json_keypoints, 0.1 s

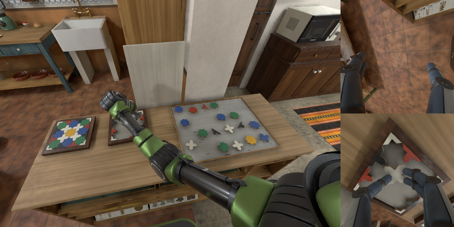R 655 88 862, -2 1 -100, -72 70 2, 23, tips 0 -20 145, 12 19 147, -12 20 146. L 166 492 650, 13 42 -90, -27 -86 -44, 126, tips 0 75 145, 12 -74 147, -12 -74 146. Base. Head -12 47. Camera 111 -14 1499, 66 -14 -73, -21 -98 0
{"right": {"points": [656.6, 86.7, 981.6, 669.9, 72.6, 861.2, 639.2, 102.5, 861.9], "thumb": [0.0, -20.1, 144.7], "index": [11.5, 19.5, 146.7], "middle": [-11.5, 20.1, 146.4]}, "left": {"points": [149.7, 442.0, 757.3, 145.8, 429.9, 617.4, 185.8, 554.8, 681.8], "thumb": [0.0, 75.0, 145.1], "index": [11.5, -74.1, 146.8], "middle": [-11.5, -73.8, 146.5]}, "base": [0.0, 0.0, 0.000], "head": [-0.210, 0.822]}

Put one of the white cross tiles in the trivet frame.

{"right": {"points": [656.3, 89.7, 981.2, 664.5, 81.3, 861.0, 644.5, 100.7, 861.5], "thumb": [0.0, -13.1, 142.7], "index": [11.5, 12.5, 144.7], "middle": [-11.5, 14.1, 144.4]}, "left": {"points": [149.7, 441.8, 757.3, 145.8, 429.9, 617.4, 185.8, 554.7, 681.9], "thumb": [0.0, 75.2, 145.0], "index": [11.5, -73.9, 146.1], "middle": [-11.5, -73.9, 146.2]}, "base": [0.0, 0.2, 0.000]}
